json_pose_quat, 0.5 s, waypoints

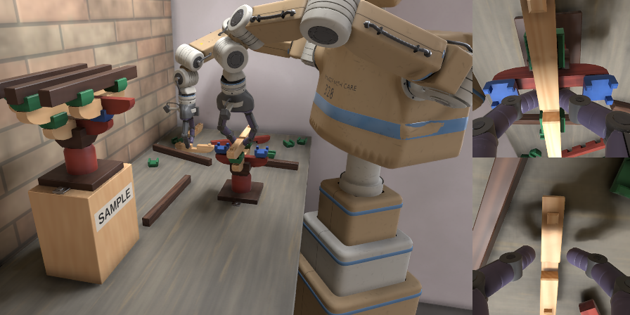R 451 -416 35, -1 0 -100, -45 -89 0, 29, tips 0 -23 146, 0 22 146. L 388 -25 167, -17 -23 -96, 84 -54 -2, 12, tips 0 12 146, 0 -16 146. Base. Camera 673 848 487, -28 -88 -37, -95 30 1
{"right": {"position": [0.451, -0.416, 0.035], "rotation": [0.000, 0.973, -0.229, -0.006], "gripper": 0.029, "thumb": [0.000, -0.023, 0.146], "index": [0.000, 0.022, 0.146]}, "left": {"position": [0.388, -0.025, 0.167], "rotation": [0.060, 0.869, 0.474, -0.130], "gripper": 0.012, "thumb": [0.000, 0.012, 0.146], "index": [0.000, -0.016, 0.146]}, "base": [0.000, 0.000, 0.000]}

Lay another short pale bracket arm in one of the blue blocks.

{"right": {"position": [0.451, -0.415, 0.028], "rotation": [0.000, 0.973, -0.229, -0.004], "gripper": 0.001, "thumb": [0.000, -0.013, 0.146], "index": [0.000, 0.012, 0.147]}, "left": {"position": [0.388, -0.025, 0.160], "rotation": [0.061, 0.869, 0.474, -0.130], "gripper": 0.000, "thumb": [0.000, -0.013, 0.132], "index": [0.000, 0.025, 0.120]}}
